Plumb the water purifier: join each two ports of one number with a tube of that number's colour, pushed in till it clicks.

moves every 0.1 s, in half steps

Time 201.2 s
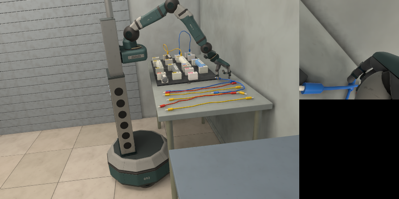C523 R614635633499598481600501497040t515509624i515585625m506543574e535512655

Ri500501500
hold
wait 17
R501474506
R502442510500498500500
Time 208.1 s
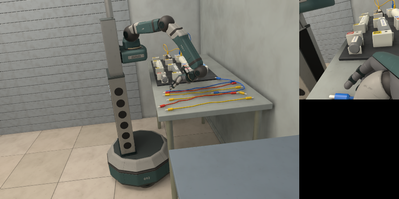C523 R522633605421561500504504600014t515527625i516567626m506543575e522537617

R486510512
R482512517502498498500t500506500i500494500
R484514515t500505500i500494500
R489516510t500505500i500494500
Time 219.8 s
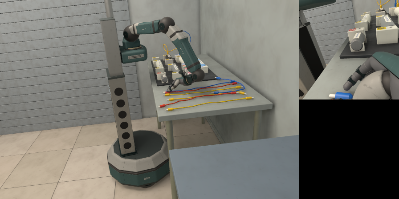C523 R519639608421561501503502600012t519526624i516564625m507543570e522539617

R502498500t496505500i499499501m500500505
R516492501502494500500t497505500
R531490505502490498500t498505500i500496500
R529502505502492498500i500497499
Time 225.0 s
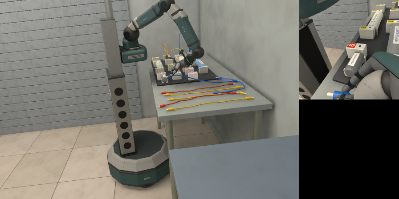C523 R525619632432567472482521596001t517535625i516556626m507545563e526506642

R523440618471472468500
R523448618471476460500
R522456612474478454500
R521464608480482449500
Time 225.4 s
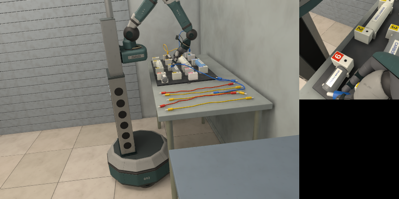C523 R531609656458573446474547584001t517535625i516556626m507545563e515485668

R519470602485486446500
R520474600491490443500
R522476598499494441500
R526478597505496441500
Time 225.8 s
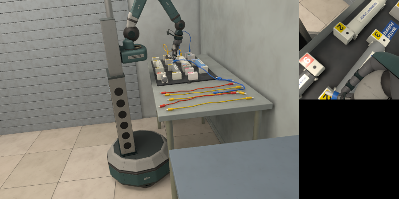C523 R537603678493579439488561579000t517541623i517550624m507545563e496474681

R534482600513496441500
R544486606517498445500
R557490612522502450500t499501501i500501502m499499511
R565494615525502455500
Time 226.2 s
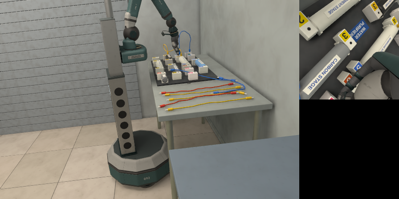C523 R547600699524581447509552585000t516540624i517551625m506544566e486470685

R573500612526502461500t499502501i500499501m500500509
R576504609527504465500t500504499i501495498m500500503
R572504594524504472500t501511496i502488495m500500498
R542504558516502483500t500505499i500497499m500500497
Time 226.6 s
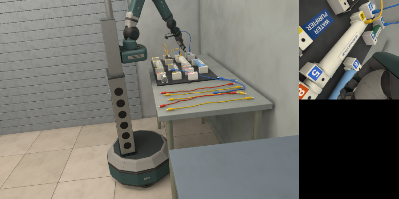C523 R562601719542581460522534592000t515539625i517549625m506543574e492474691

Rt500504499i500501500m500500497
Rt500504499i500502501m501500500
Ri500502501m500500502
Rt500504499i500501500
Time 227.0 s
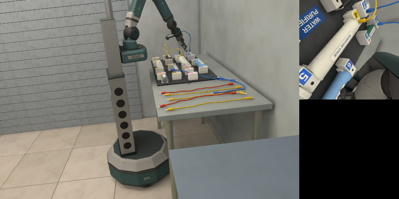C523 R564601722545581462523530592000t515539625i517552626m507544572e494474693

Rt500507498i500496498m499500500
Rm500500498
Rt500504499i500497499
Rt501496500i500505501m501500500
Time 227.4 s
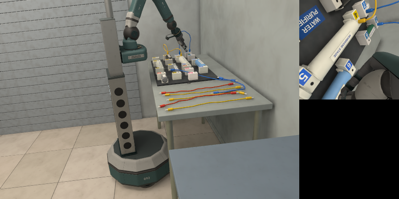C523 R564601722545581462523530592000t515541625i516553626m506544571e494474693

Rt500487500i499513501m500500502
Rt500485500i498517501m500500503
Ri499511500
Ri499504499
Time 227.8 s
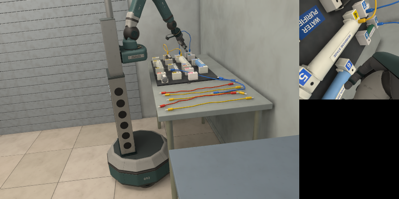C523 R564601722545581462523530592014t515527625i515568626m506544574e494474693

hold
hold
Ri500501500
hold
Rt500501500
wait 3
R498492500
R494478503500498500500
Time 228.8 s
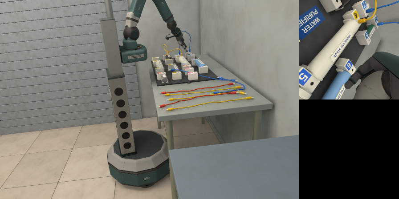C523 R564600722545581462523530592014t515526625i515568626m506544574e493474692

R493454505
R493428505500498500500
R496418503
R496426501
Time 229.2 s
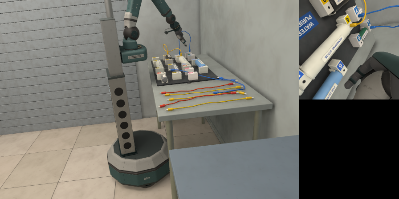C523 R563588723545581463522530593014t515526625i515568626m506544574e483470687

R498450500
R500476500
hold
hold
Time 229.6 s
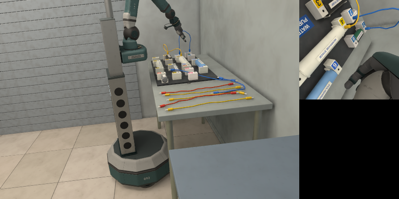C523 R562581723545581463522530593014t515526625i515568626m506544574e478469685

hold
R497498492506516509500
R494498485511532516500
R491498479514542522500
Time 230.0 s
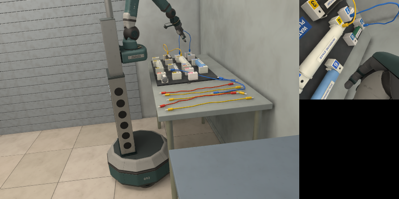C523 R562581722536585462530528591014t515526625i515568626m506544574e478469685

R490498475514546524500
R490498473512550526500
R490498473512552524500
R490498473512552522500
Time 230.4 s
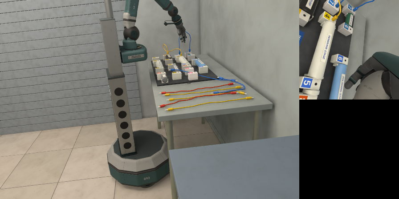C523 R558581717508592462555528579014t515526625i515568626m506544574e478469684

R489498471512552522500
R489500471510552523500
R489500471509554521500
R489500471507554519500
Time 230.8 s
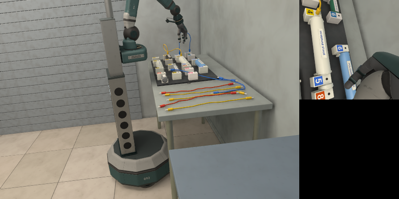C523 R555581712480594472576533556014t515526625i515568626m506544574e479469683

R489500469507554519500
R489502469505554519500
R487502470505554517500
R487502470505554517500
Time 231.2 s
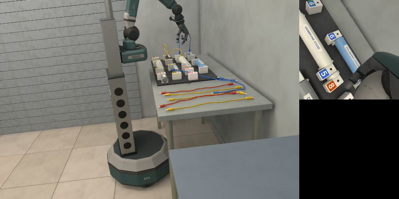C523 R551581707460591488587542526014t515526625i515568626m506544574e480469682

R485500468503554518500
R485500470503554518500
R485502470503556516500
R485502470501556516500
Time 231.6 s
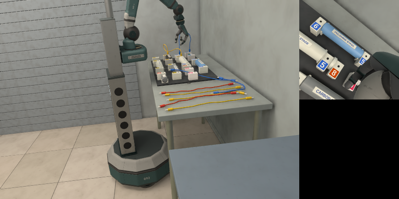C523 R548581702449585509585552492014t515526625i515568626m506544574e480469680

R483502468501554516500
R483504470499554516500
R481504471499554516500
R481506471497556517500
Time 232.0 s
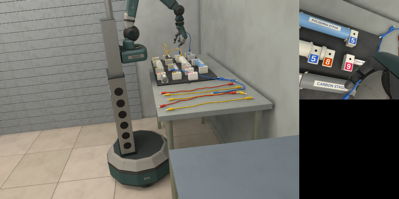C523 R544582697447579529569561461014t515526625i515568626m506544574e480469679

R481508473496556515500
R479512473494556515500
R480514475494554515500
R478516475492554515500
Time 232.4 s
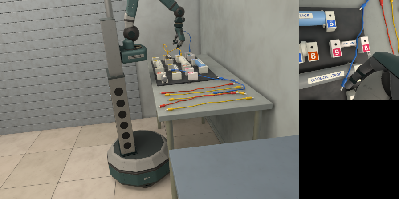C523 R540584691454575547542565437014t515526625i515568626m506544574e481469678

R478520475492554515500
R478526475490554516500
R478530477490554516500
R478538479488554516500
